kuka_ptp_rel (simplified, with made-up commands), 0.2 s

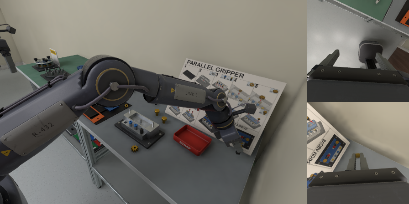R joints 24 57 -32 44 -17 41 48, 574 -702 75, 16 -58 -80, -96 -28 1, 11. L joints -1 12 -3 94 -20 74 3, 434 296 230, 0 0 -100, 0 -100 0, 110. Torso joints 527. Base. Camera 93 -574 494, 78 33 -53, 41 -91 4

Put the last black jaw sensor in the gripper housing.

R: PTP_REL {A1 -7.90, A2 -7.55, A3 -2.76, A4 16.39, A5 -3.83, A6 -8.07, A7 0.03}
R: GRIP(0.0)
L: PTP_REL {A1 -0.02, A2 0.07, A3 0.01, A4 -0.07, A5 0.00, A6 0.02, A7 0.02}
